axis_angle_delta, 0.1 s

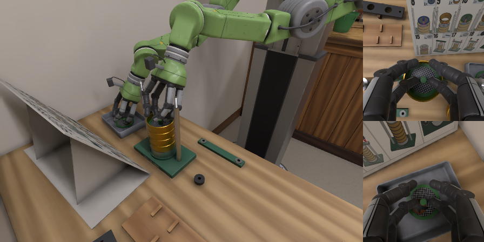R 618 -258 35, 51 -16 -85, -30 -95 0, 20, tips 19 -18 147, 18 18 147, -18 18 147, -18 -18 147. L 603 -18 160, 53 5 -85, 9 -100 0, 16, tips 19 16 147, 18 -16 147, -18 -16 147, -18 16 146. Camera 830 355 464, -51 -61 -60, -75 66 -3

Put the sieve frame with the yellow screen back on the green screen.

right position: 0.0 0.0 0.0; gripper: 2.0; thumb: 0.0 0.0 0.0; index: 0.0 0.0 0.0; middle: 0.0 0.0 0.0; ring: 0.0 0.0 0.0
left position: -0.3 0.0 2.2; gripper: 1.7; thumb: 0.0 0.0 0.0; index: 0.0 0.0 0.0; ring: 0.0 0.0 0.0
